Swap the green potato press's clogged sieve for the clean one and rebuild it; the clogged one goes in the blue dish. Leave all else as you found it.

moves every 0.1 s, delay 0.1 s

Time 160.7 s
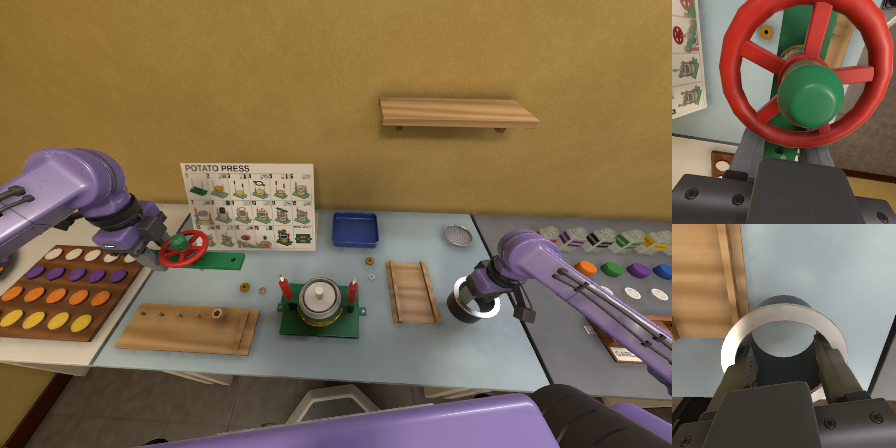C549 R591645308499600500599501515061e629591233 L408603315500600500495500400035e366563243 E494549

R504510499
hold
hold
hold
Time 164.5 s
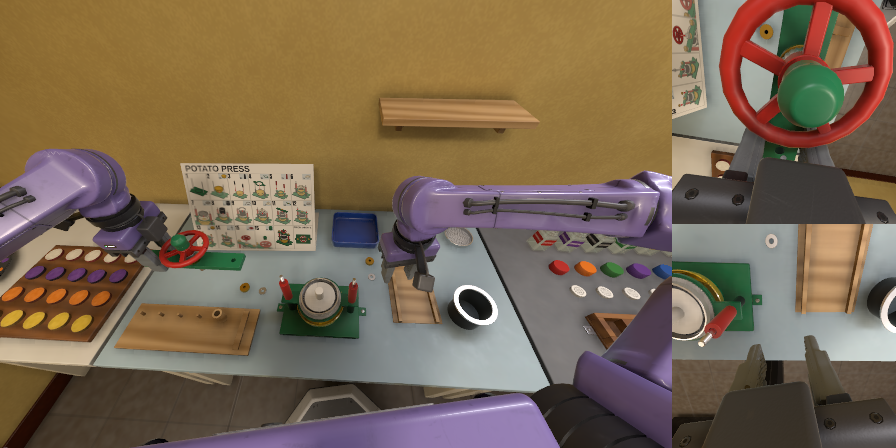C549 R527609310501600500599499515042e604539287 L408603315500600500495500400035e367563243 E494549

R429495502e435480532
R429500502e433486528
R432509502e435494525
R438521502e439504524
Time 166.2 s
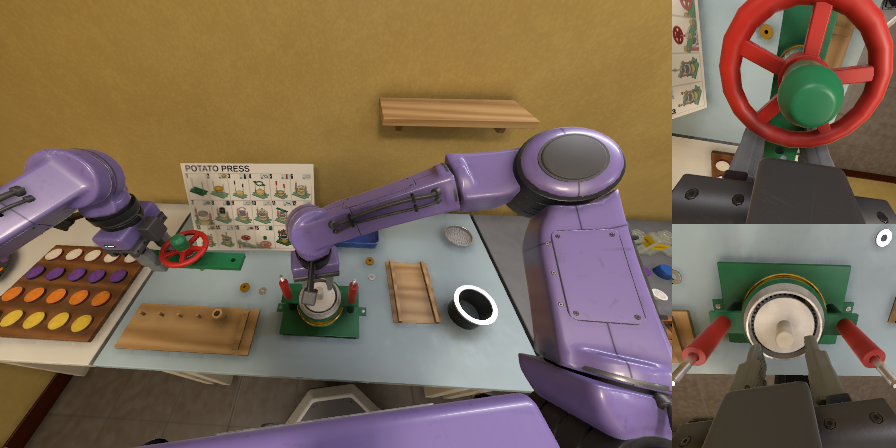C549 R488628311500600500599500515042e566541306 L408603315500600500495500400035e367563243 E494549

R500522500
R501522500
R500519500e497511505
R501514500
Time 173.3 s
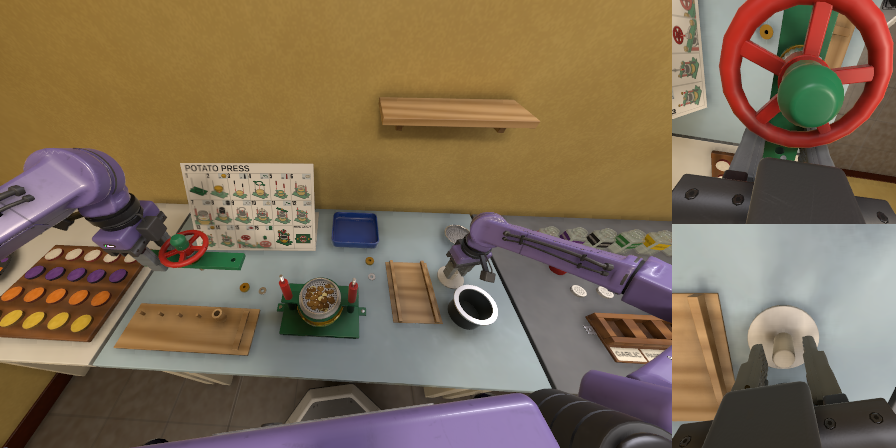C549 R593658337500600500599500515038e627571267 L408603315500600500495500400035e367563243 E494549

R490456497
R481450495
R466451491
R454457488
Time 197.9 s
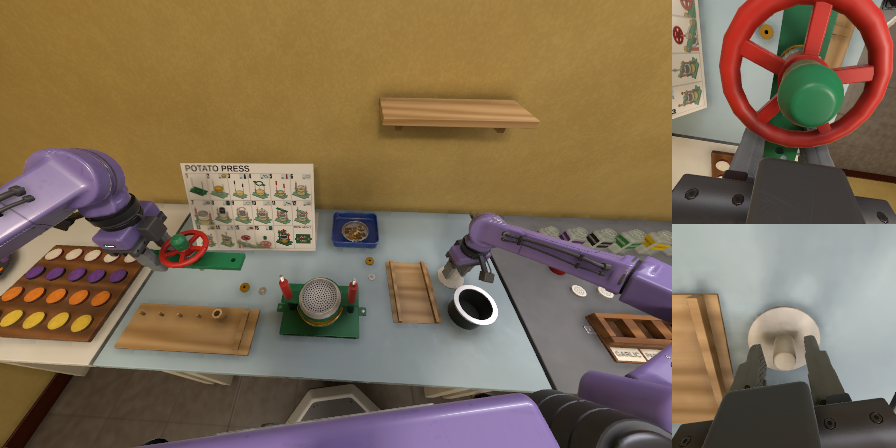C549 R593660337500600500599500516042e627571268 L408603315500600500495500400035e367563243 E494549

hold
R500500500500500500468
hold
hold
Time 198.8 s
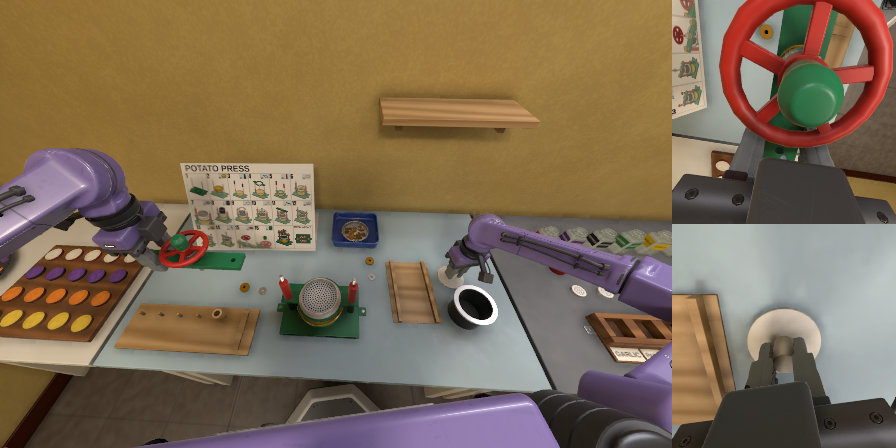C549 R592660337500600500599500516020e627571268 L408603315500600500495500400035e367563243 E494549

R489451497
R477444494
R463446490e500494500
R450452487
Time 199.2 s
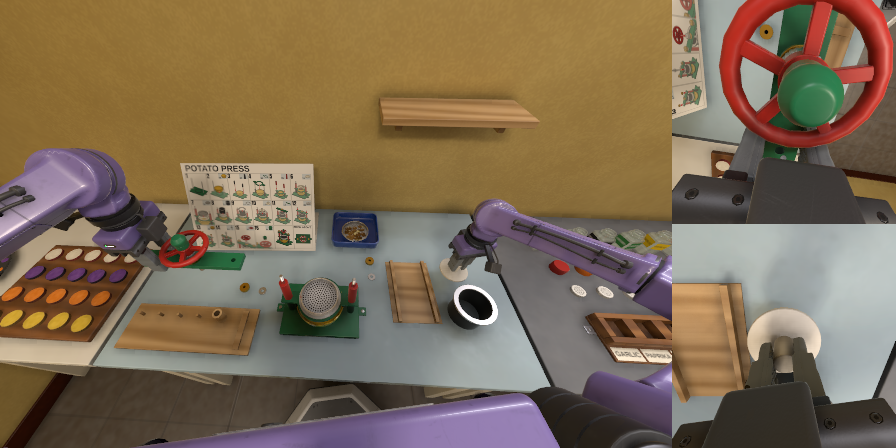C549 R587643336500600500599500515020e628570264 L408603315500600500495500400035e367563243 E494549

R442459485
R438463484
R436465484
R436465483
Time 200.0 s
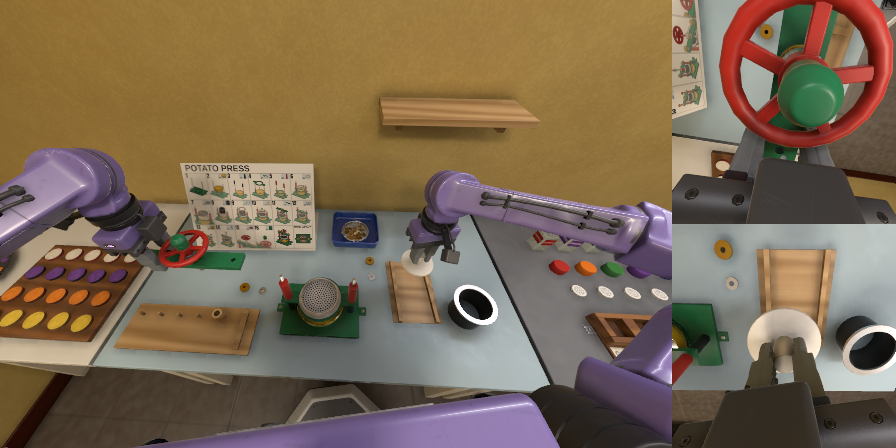C549 R550620326501600500599499516020e620557278 L408603315500600500495500400035e367563243 E494549

R435466483e460465529
R434468483e455464527
R433471483e451466526
R431479482e446470525
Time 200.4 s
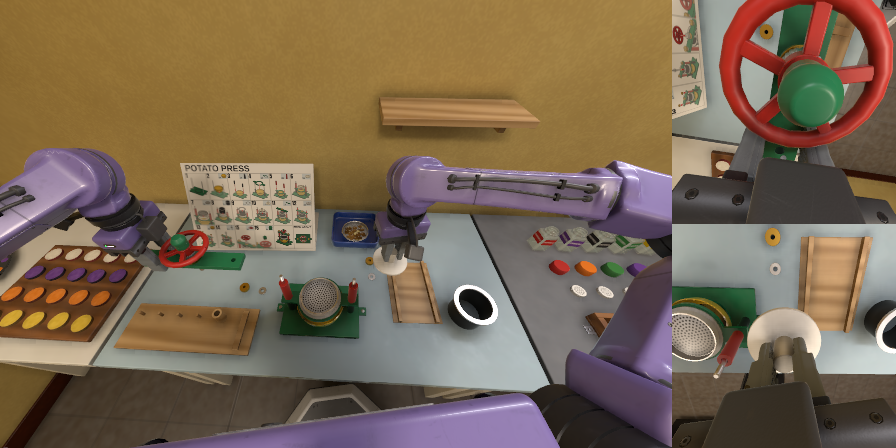C549 R529609321501600500599499516020e608546288 L408603315500600500495500400035e367563243 E494549

R429488482e442476525
R428497481e438482524
R430506482e437489522
R440524484e443500522
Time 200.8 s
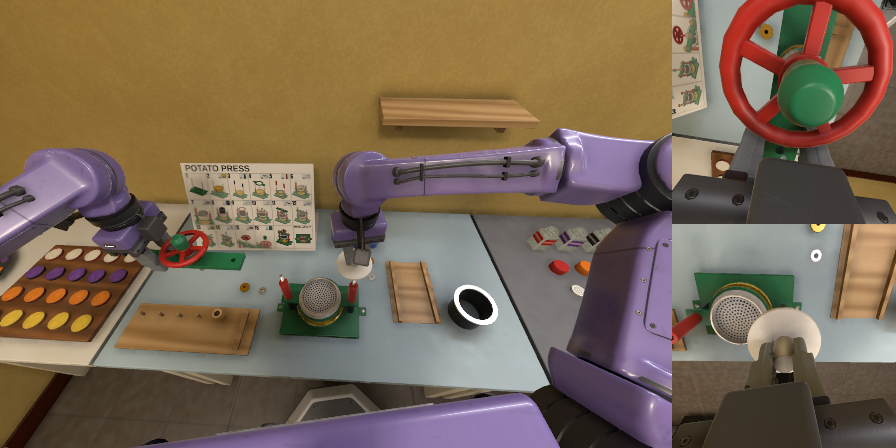C549 R504606315501600500599499516020e584536298 L408603315500600500495500400035e367563243 E494549

R452542488e452512522
R466557491e462522522
R476562494e469527520
R485555496e478525515
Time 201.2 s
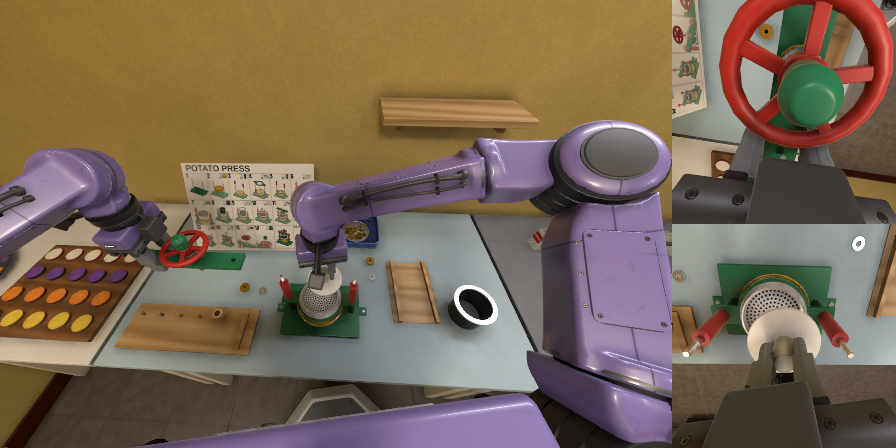C549 R491618312501600499599499515020e573538303 L408603315500600500495500400035e367563243 E494549

R492542497e485520511
R496525499e493512506
R499512499e497506503
hold
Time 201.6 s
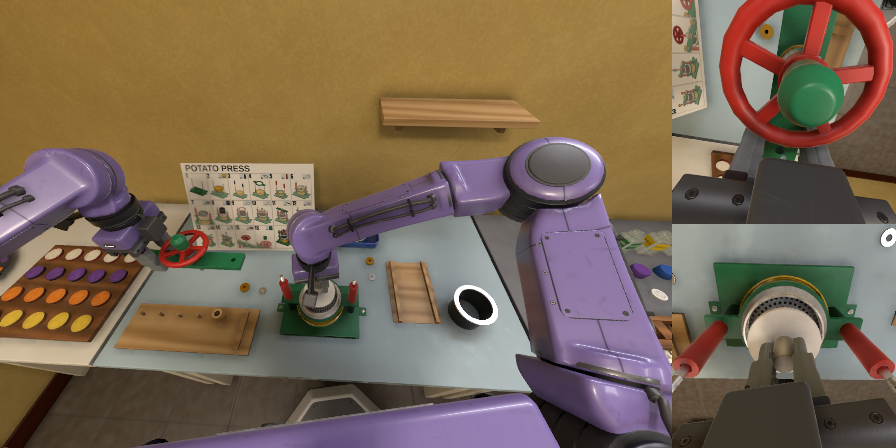C549 R488632311500600499599500516020e566545308 L408603315500600500495500400035e367563243 E494549

hold
hold
R500504501
R500509502
R500515502
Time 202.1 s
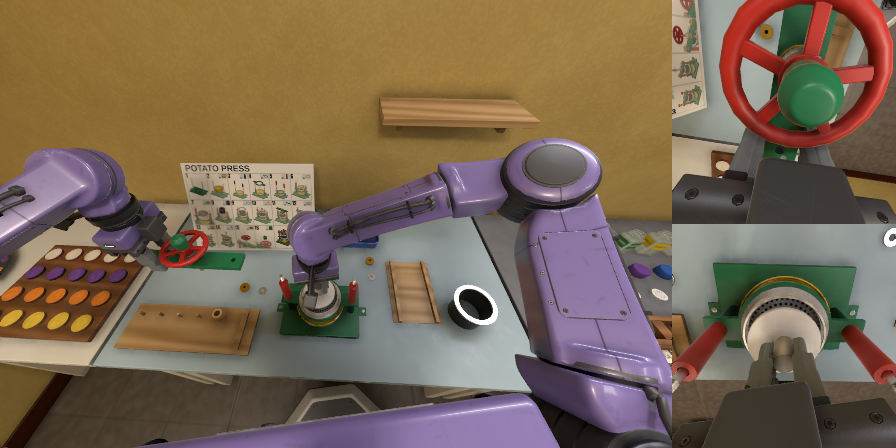C549 R488633311500600500599500516020e566546308 L408603315500600500495500400035e367563243 E494549

R501516501
R501514500
R501510500
R500506499
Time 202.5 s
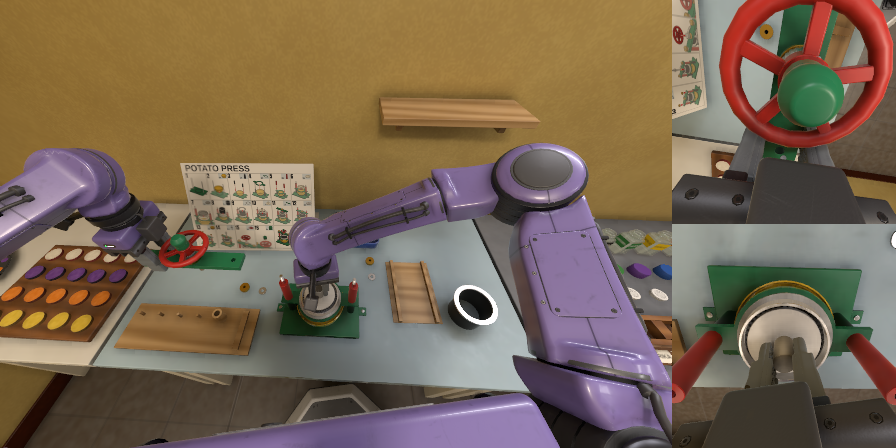C549 R488637312500600499599500516020e565548309 L408603315500600500495500400035e367563243 E494549

R500503500500500500518
hold
hold
hold
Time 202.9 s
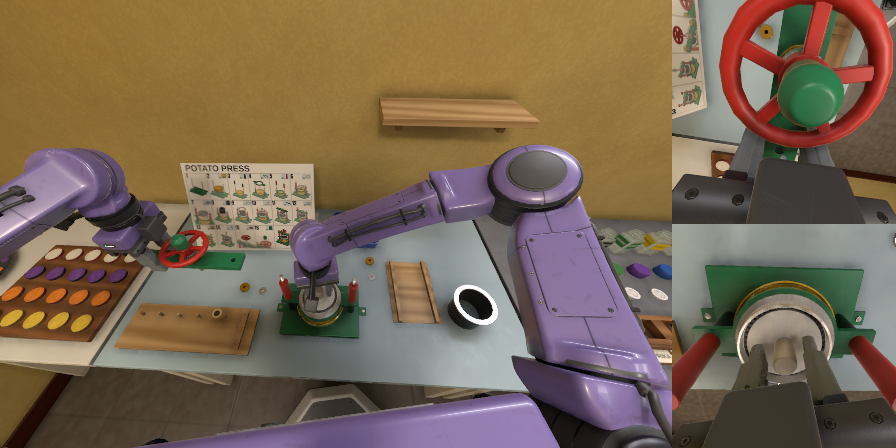C549 R488639312500600499599500516038e564548309 L408603315500600500495500400035e367563243 E494549

R501498499e502503501
R501491499
R500484499
R501474500
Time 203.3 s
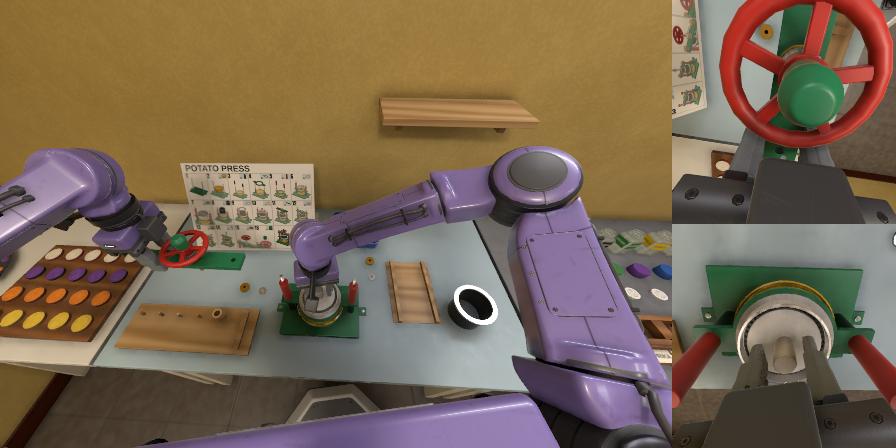C549 R488637312500600499599500516038e565548309 L408603315500600500495500400035e367563243 E494549

R503465500501500500512e509483492
R507454499e515478489
R512445499e521475485
R522443498e529474482
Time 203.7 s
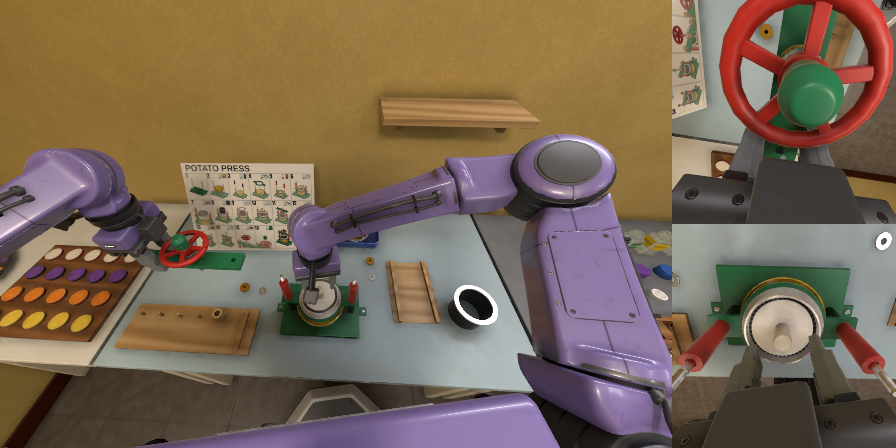C549 R490624312500600500599500516050e570542306 L408603315500600500495500400035e367563243 E494549

R532447498e538477479
R547462498e549487478
R559478498e558497476
R567492497e564507474
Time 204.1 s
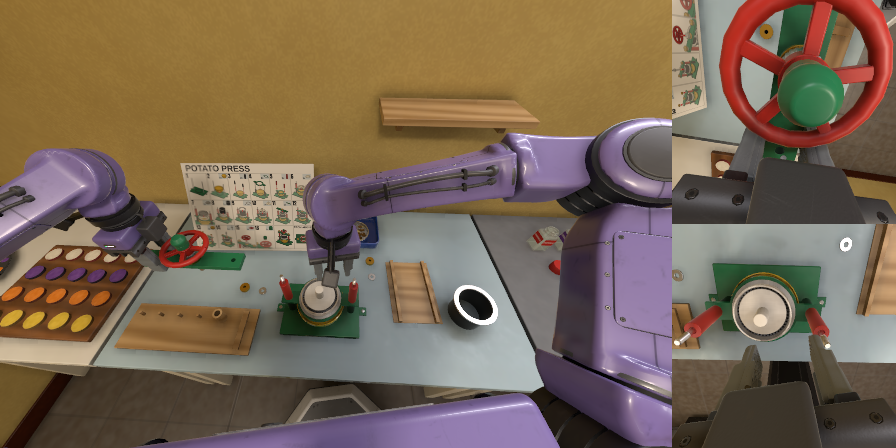C549 R500610311500600501599500516050e579536301 L408603315500600500495500400035e367563243 E494549

R570499497e566514470
R570505497e564520467
R570510497e562527464
R568517497e558533462
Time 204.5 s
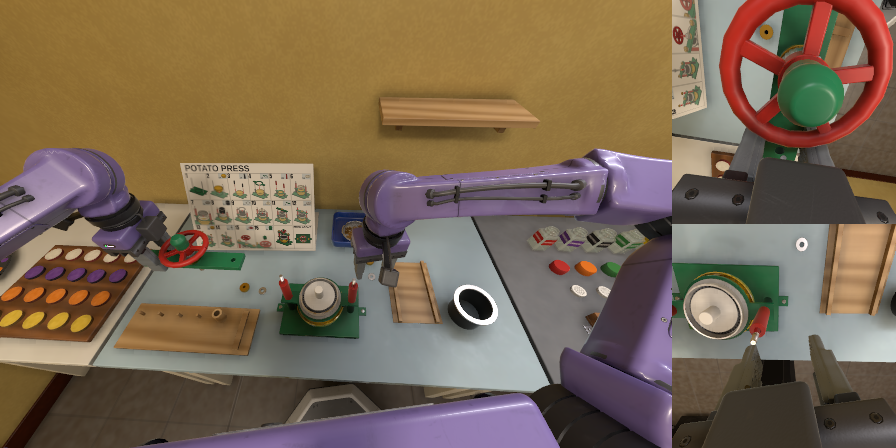C549 R524610311499600501599501516050e605542288 L408603315500600500495500400035e367563243 E494549

R567523497e554539459
R566527497e549544456
R565529497e544549452
R565529496
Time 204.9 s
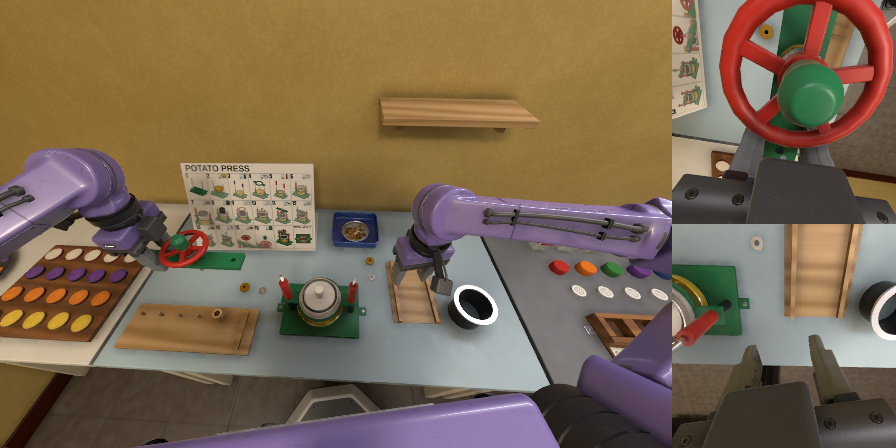C549 R545617310499600501599501516050e622556274 L408603315500600500495500400035e367563243 E494549

R565530496
R565529496
R565529497
R565530497
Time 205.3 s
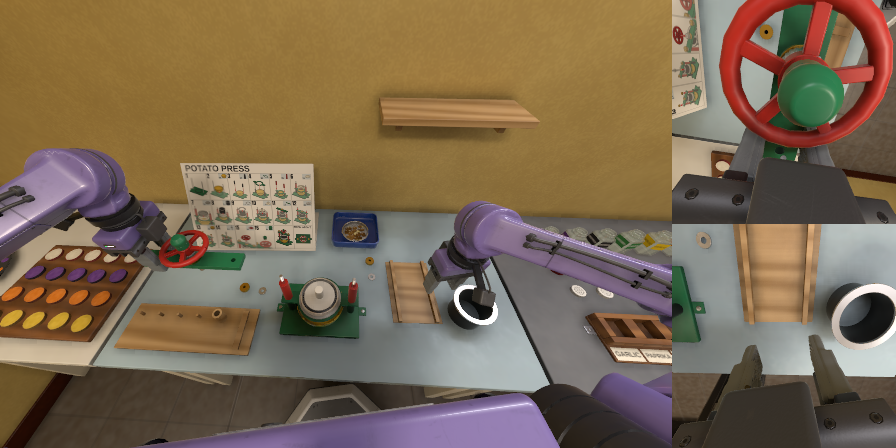C549 R566626309499600501599501516050e631573255 L408603315500600500495500400035e367563243 E494549

R565530497
R563529497
R559528497
R545527497
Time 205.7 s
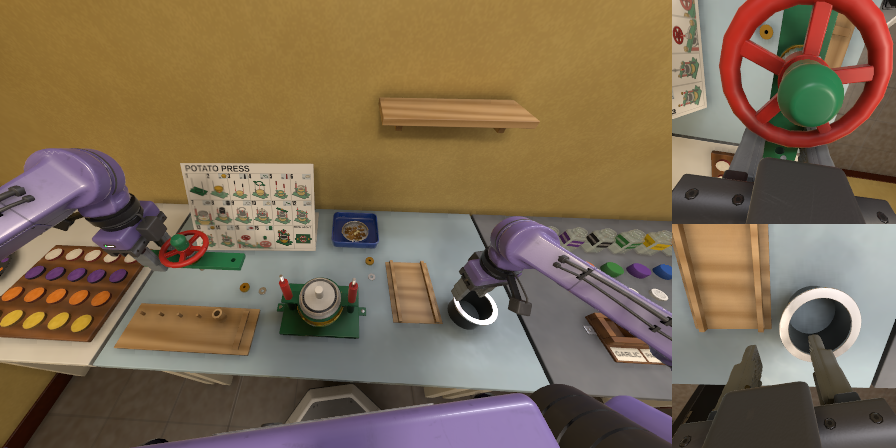C549 R583634309499600501599501516050e631585241 L408603315500600500495500400035e367563243 E494549

R530524498
R515517498
R506509499
hold
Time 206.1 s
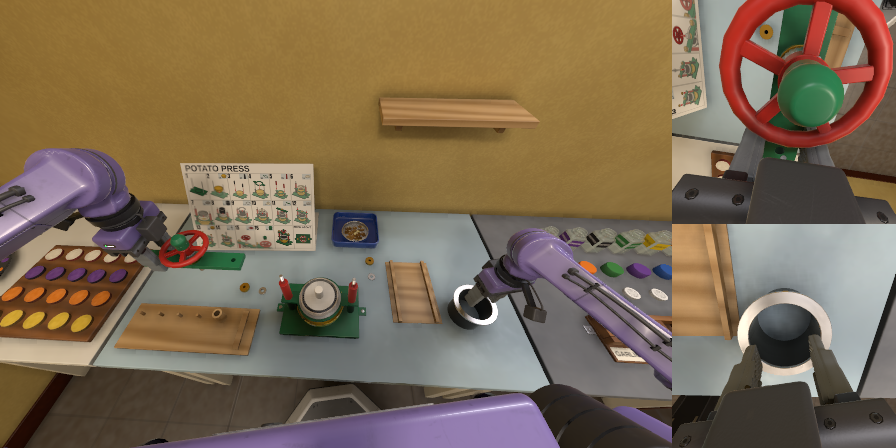C549 R593641308500600500599500516050e630591232 L408603315500600500495500400035e367563243 E494549

hold
hold
R500505500
R500510500
R500517500
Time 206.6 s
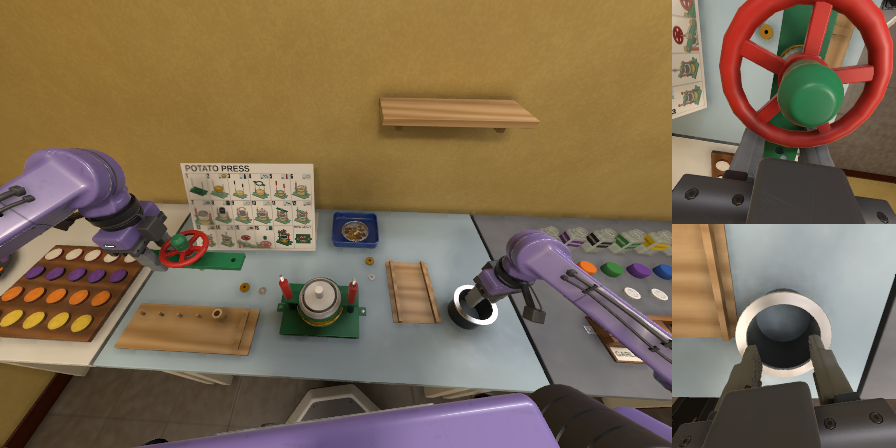C549 R593643308500600500599500516050e630591232 L408603315500600500495500400035e367563243 E494549

R500522500
R500525499
R500525499
R500520499
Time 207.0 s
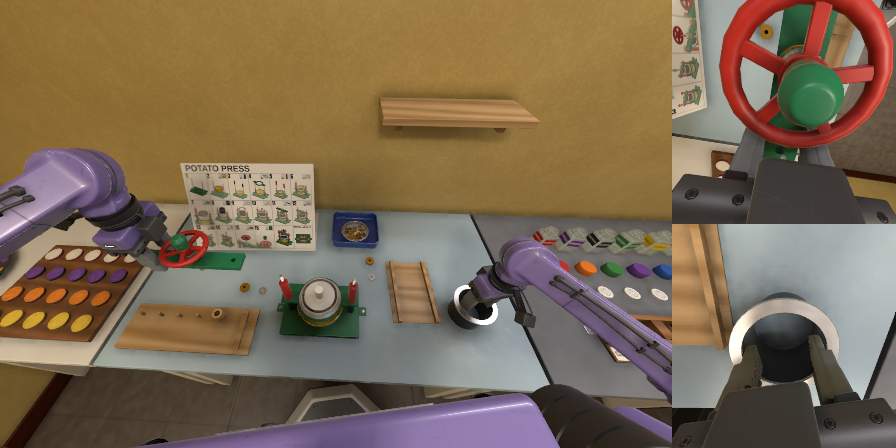C549 R593650308500600500599500516050e630591232 L408603315500600500495500400035e367563243 E494549

R500513500
R500507500
R500502500500500500514
hold
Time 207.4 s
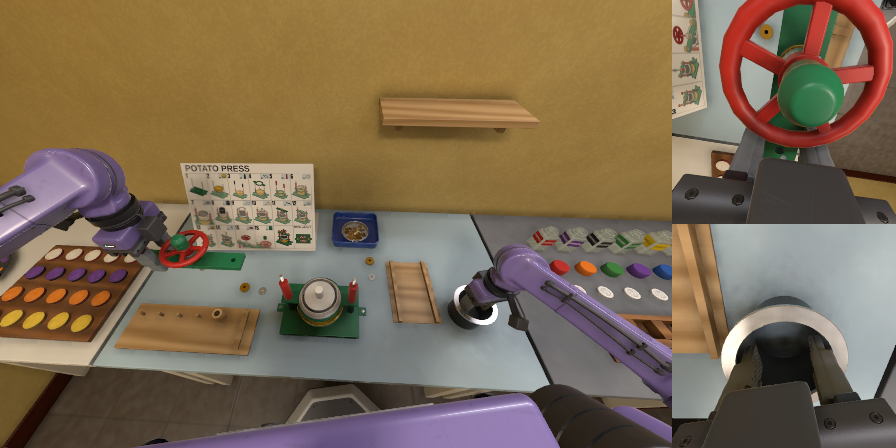C549 R593654308500600500599500516051e630591232 L408603315500600500495500400035e367563243 E494549

hold
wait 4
R499492499
R496484500e500501501
R484473500
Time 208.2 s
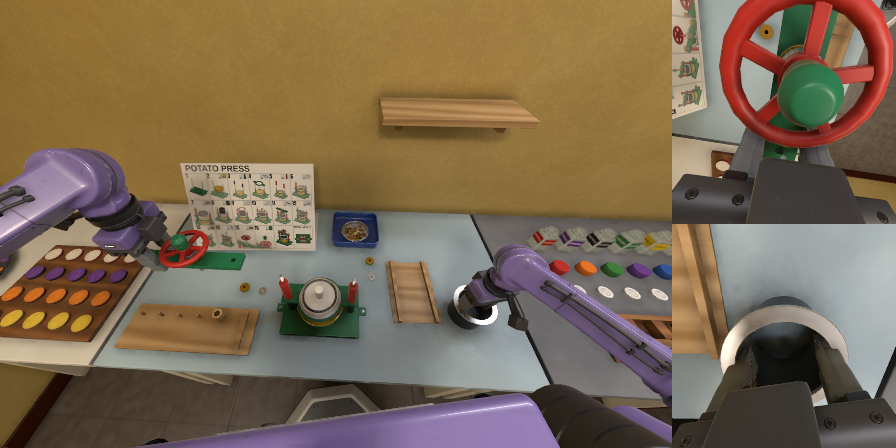C549 R593654308500600500599500516061e630591233 L408603315500600500495500400035e367563243 E494549

R472465501
R459458501
R452455501
R448455501
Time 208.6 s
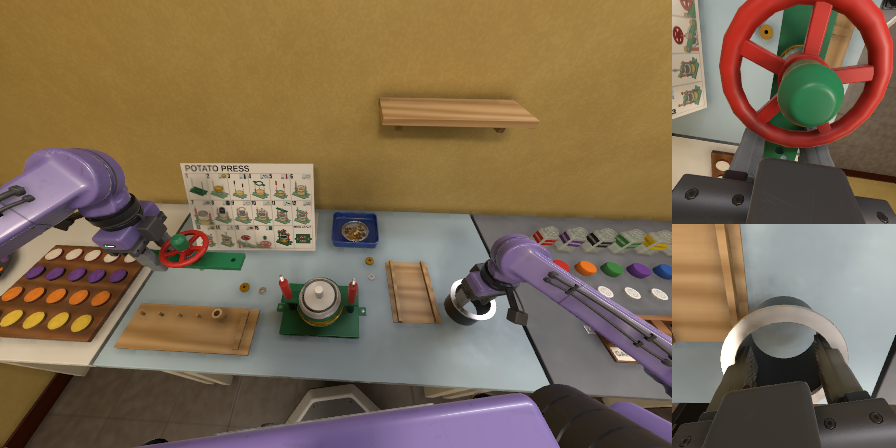C549 R586644308500600500599500516061e631588237 L408603315500600500495500400035e366563243 E494549

R446456501
R445457501
R444457501
R444457501
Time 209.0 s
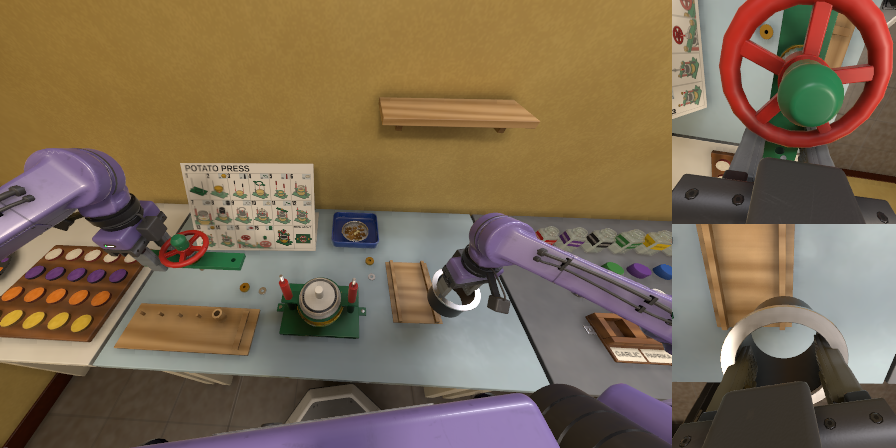C549 R567628309501600500599499516061e630571257 L408603315500600500495500400035e367563243 E494549

R444457501
R444457501
R444457501
R444456501
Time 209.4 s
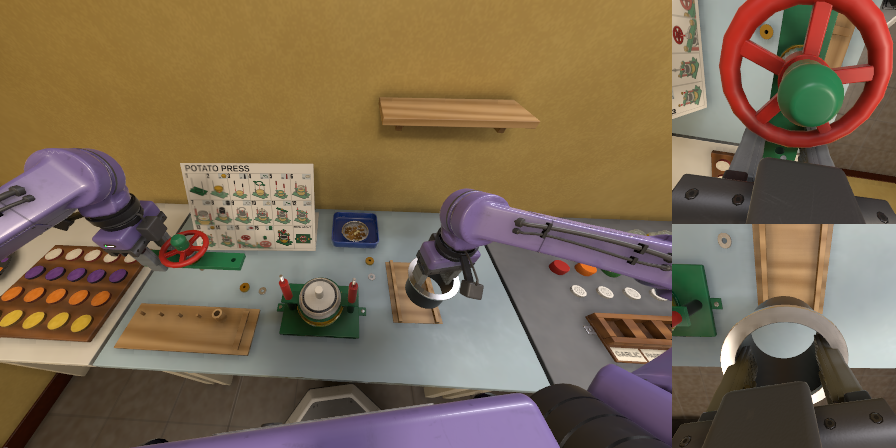C549 R551616309501600500599499516061e625557269 L408603315500600500495500400035e367563243 E494549

R444457502
R441461502e453456529
R438468502e449462529
R434479502e444468530
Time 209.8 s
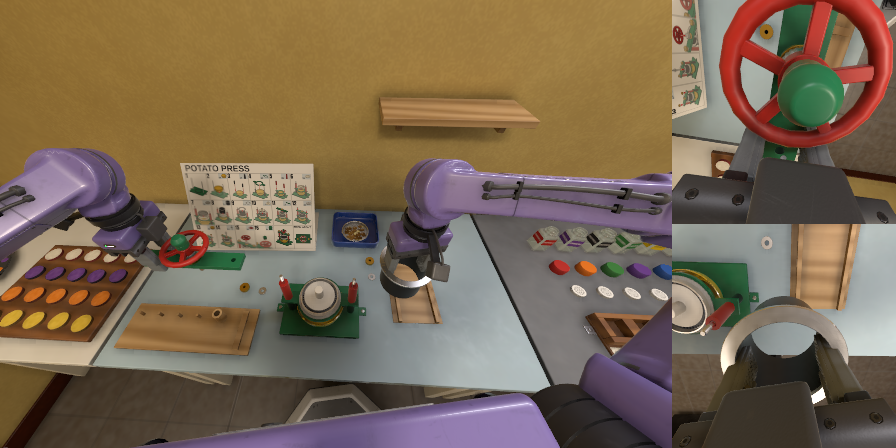C549 R531601310501600500599499516061e607537283 L408603315500600500495500400035e367563243 E494549

R431489502e440473529
R430496502e436479528
R430501501e436486525
R435511502e439494524
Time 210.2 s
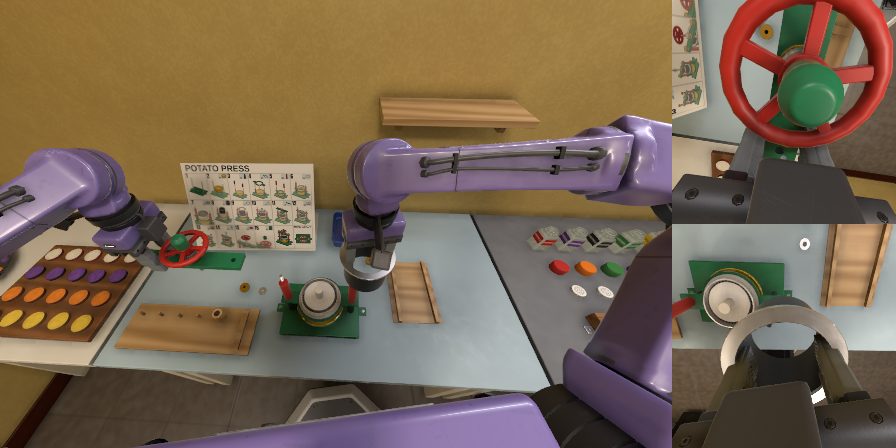C549 R512597310501600500599499516061e592530290 L408603315500600500495500400035e367563243 E494549

R442525502e444504523
R457541502e456512522
R470550501e467519521
R484547501
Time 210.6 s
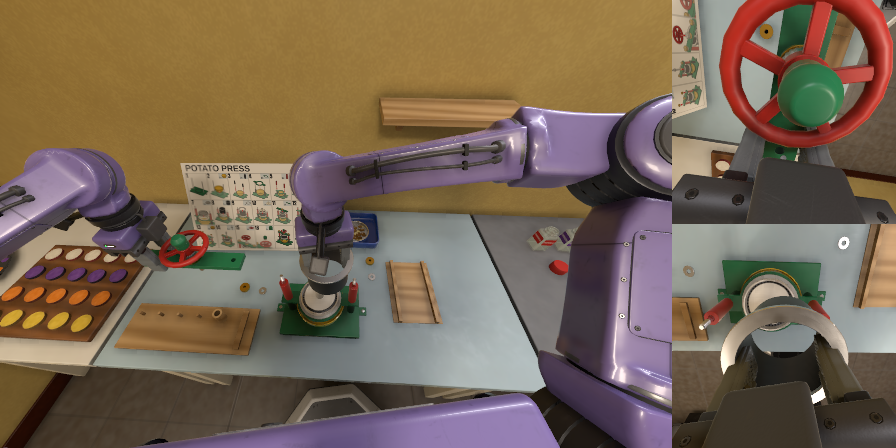C549 R493603311501600500599499516061e573530298 L408603315500600500495500400035e367563243 E494549

R492536501
R498521501
R500510500
hold
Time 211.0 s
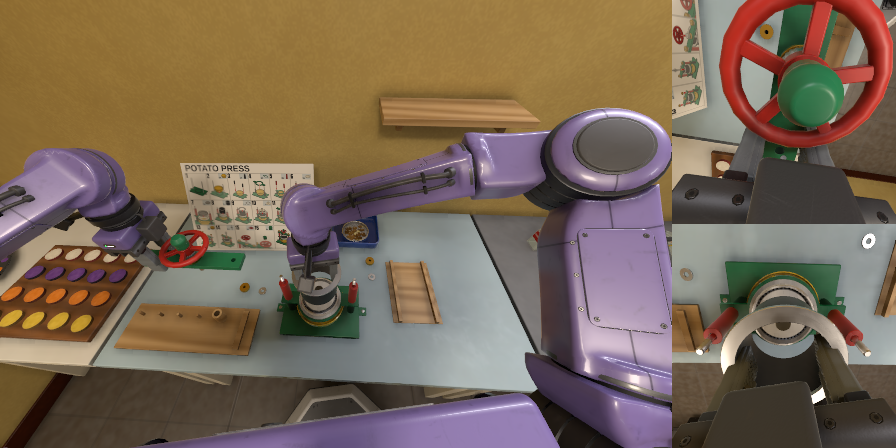C549 R488617311501600500599499516061e567535302 L408603315500600500495500400035e367563243 E494549

hold
hold
R500506500
R500513500
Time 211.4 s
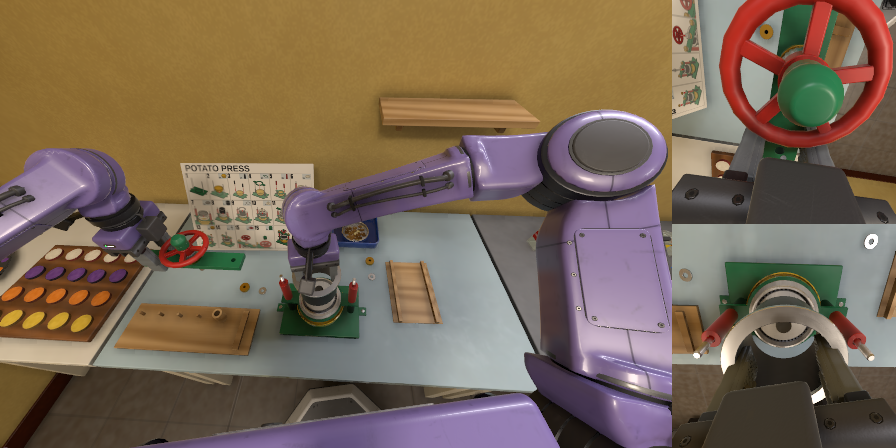C549 R488618311500600500599500516061e567535302 L408603315500600500495500400035e367563243 E494549

R500521499e496510506
R500525499e496512507
R500526499e496513508
R501525499e496512507
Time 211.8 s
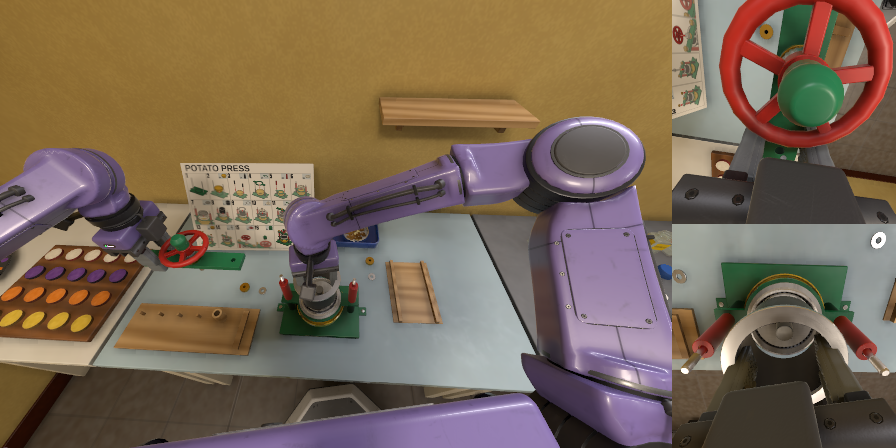C549 R488624311500600500599500516061e566537304 L408603315500600500495500400035e367563243 E494549

R501519499
R501513499
R500506500
hold
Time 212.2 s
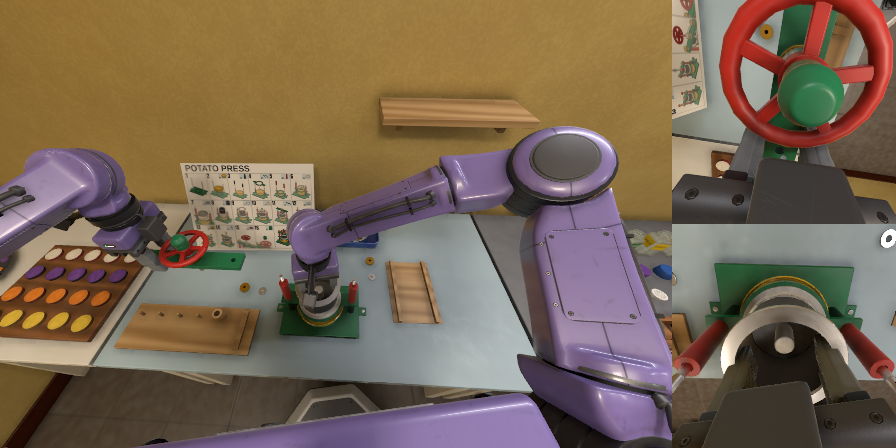C549 R488631311500600500599500516061e565541306 L408603315500600500495500400035e367563243 E494549

hold
hold
R501500499500500500490
hold
hold
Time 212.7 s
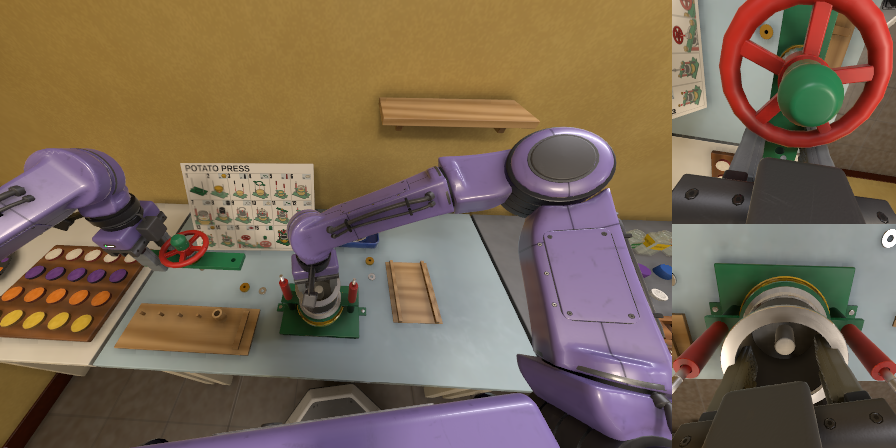C549 R488631311500600500599500516059e564541306 L408603315500600500495500400035e367563243 E494549

R500500500
R500496500
R500489500
R501479500
R501471500e507488493
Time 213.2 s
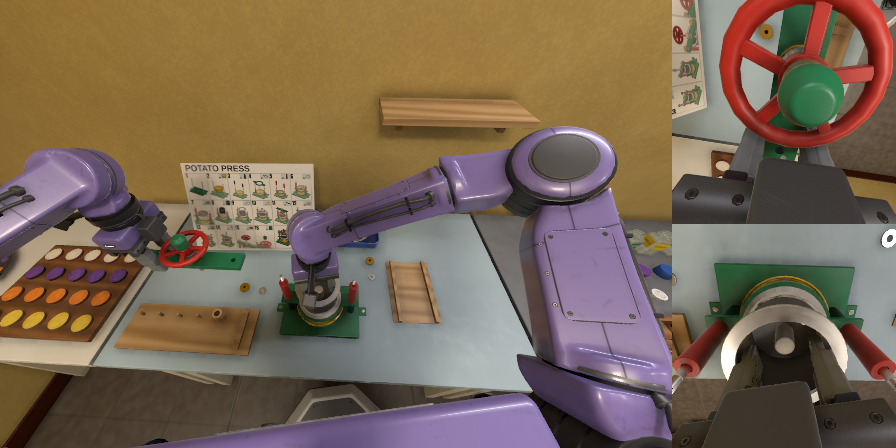C549 R488630311500600500599500516051e565541306 L408603315500600500495500400035e367563243 E494549

R504462502e512485491
R509456505e518484489
R520454512500500500487e526485487
R532459520e535490486
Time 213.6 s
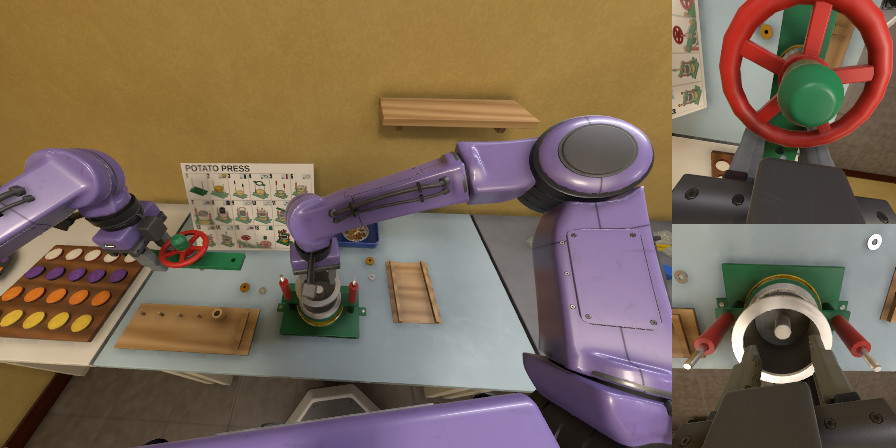C549 R490618312500600500599500516050e570535302 L408603315500600500495500400035e367563243 E494549

R544470528e543498487 L505498499
R553483534e546506489 L513498499
R555501535e544514492 L526498499
R553519534e539520496 L541498498
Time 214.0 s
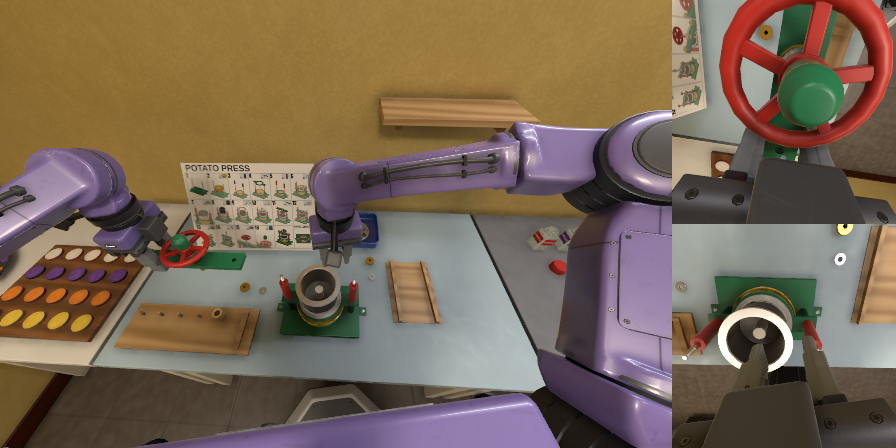C549 R503608321500600500599500516038e584535298 L410603315500600500495500400035e367562245 E494549

R547536530e532526500 L554498498
R540548526e525529503 L561497497
R534555522e520531505 L564498497
R530559519e515532506 L565498497
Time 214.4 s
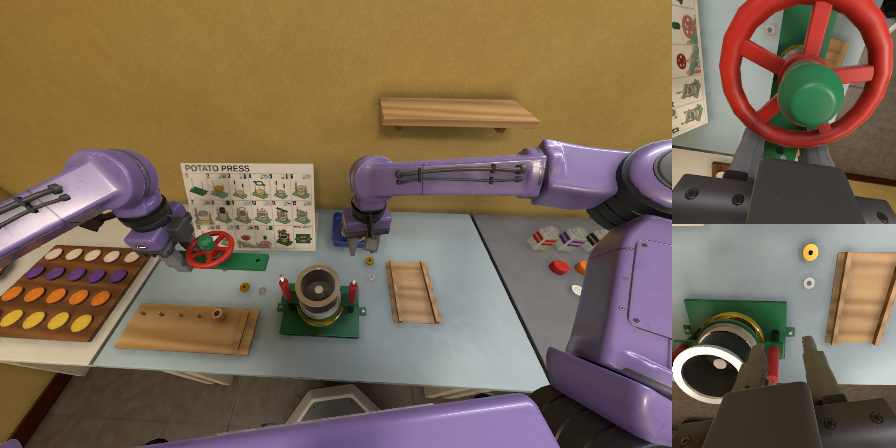C549 R517617330500600500599500516038e592542298 L424603314499600500495500400035e370559251 E494549

R526561516e511532507 L565498496
R521564513e507532508 L565498496
R516565510e503532509 L565497496
R511565507e499533510 L565497497
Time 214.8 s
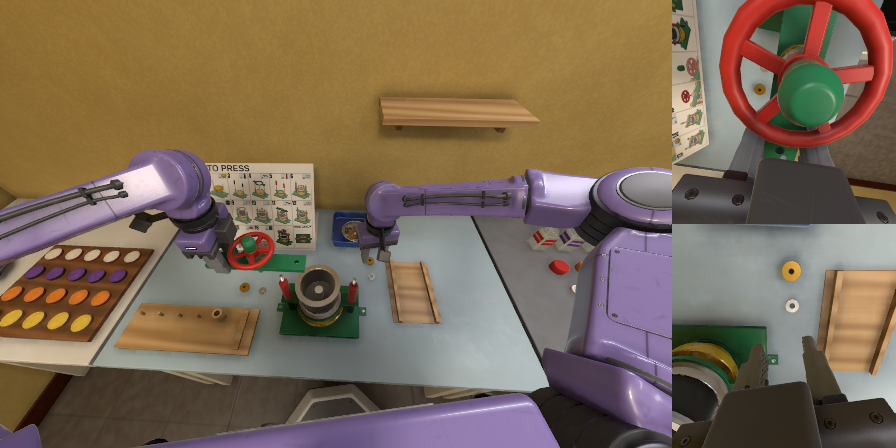C549 R526639336500600500599500516038e596555301 L447602313499600500495500400035e379551267 E494549

R507557504 L563499497
R504545502 L560501497
R501529500 L549509497
L533518498
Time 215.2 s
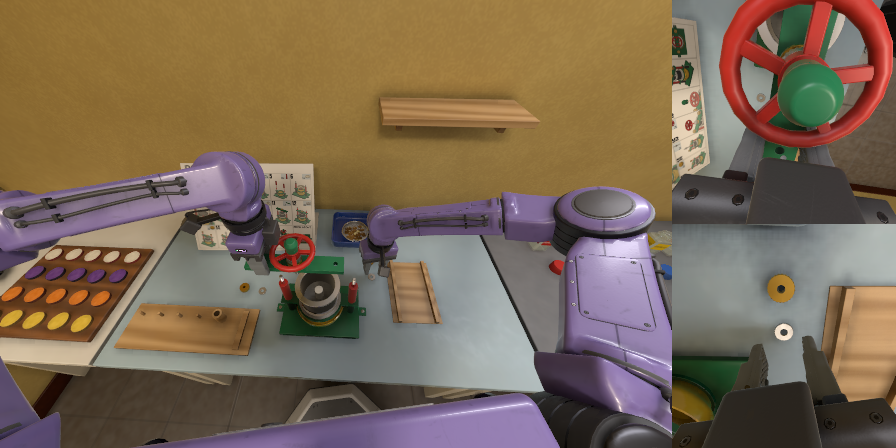C549 R529656338500600499599500516038e595562303 L464603312499600500495500400035e389547276 E494549

R499505499 L517526499e511513515
L506527500
L501521500
L500512500
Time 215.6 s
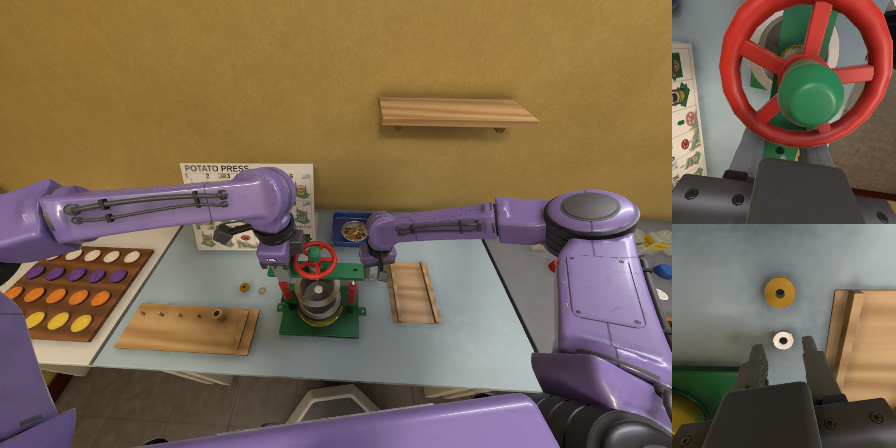C549 R528659338500600500599500516038e594564304 L473610312499600500495500400035e395548282 E494549

hold
R501499500
hold
L500498499
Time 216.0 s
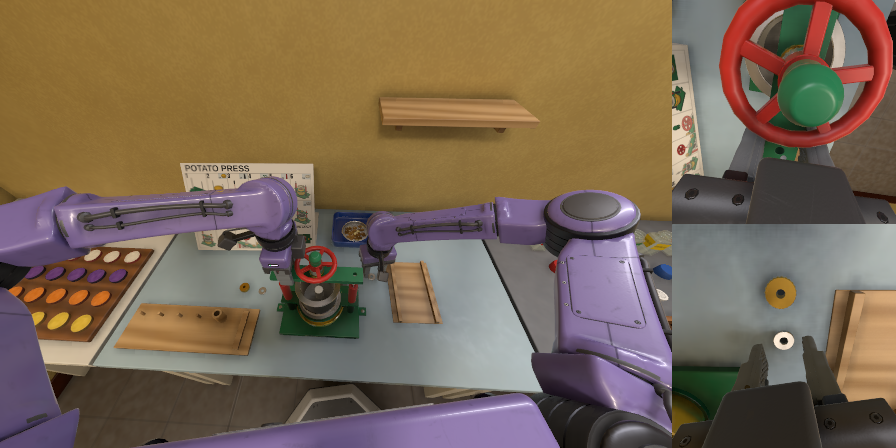C549 R528659338500600500599500516038e594564304 L473613312500600500495500400035e394550282 E494549

hold
L500502499
L501506500
L501510500
L501511500
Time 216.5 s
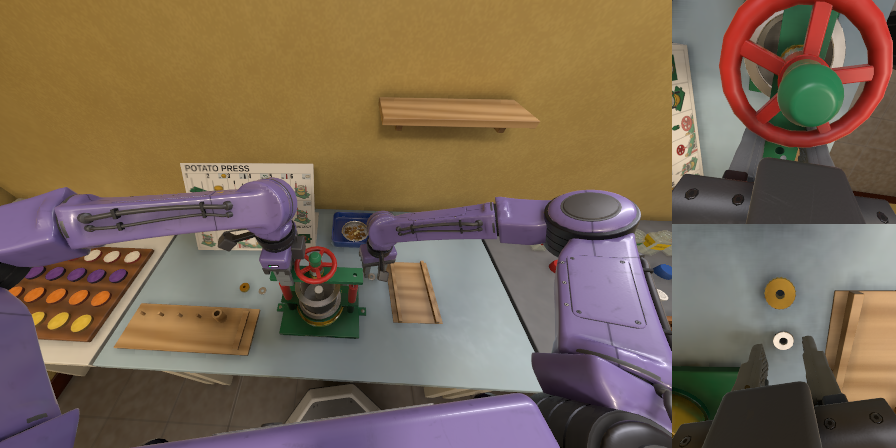C549 R529659338500600500599500516038e594564304 L473614312500600500495500400035e394550283 E494549

L500512500
L500512499
L500512499
L500510499
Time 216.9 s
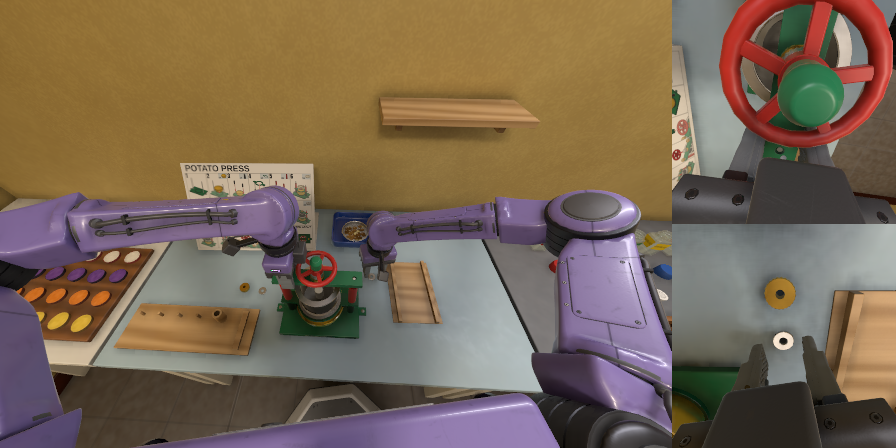C549 R529659338500600500599500516038e594564304 L473618312500600500495500400035e395552283 E494549

L500507500
hold
hold
hold
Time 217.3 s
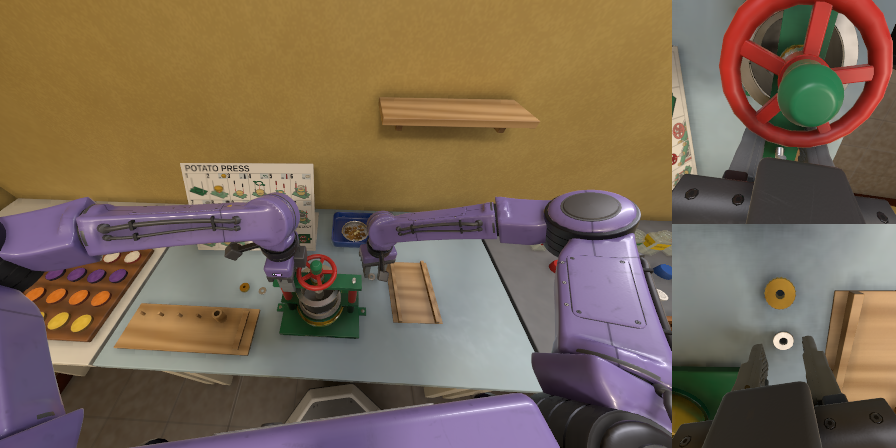C549 R529659338500600500599500516038e594564304 L473622312500600500495500400035e395553284 E494549

hold
hold
hold
L500498499
Le498505500
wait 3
